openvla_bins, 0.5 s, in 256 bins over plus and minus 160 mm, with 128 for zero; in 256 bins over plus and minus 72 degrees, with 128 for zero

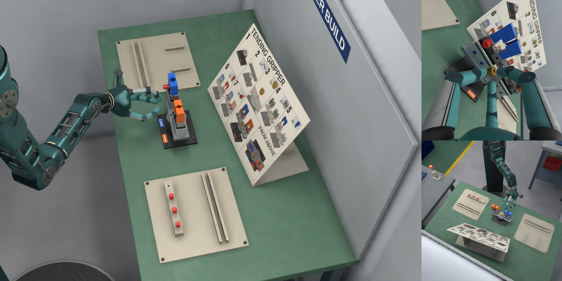R -171 -118 1874, 91 3 42, 39 35 -85, 22, tips 0 -20 152, 17 10 152, -17 10 152. Base. Camera 1548, 2 -60 -80

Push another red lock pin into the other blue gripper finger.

140 203 80 154 89 172 41 128 128 128 128 128 128 127 128 129 128 128 128
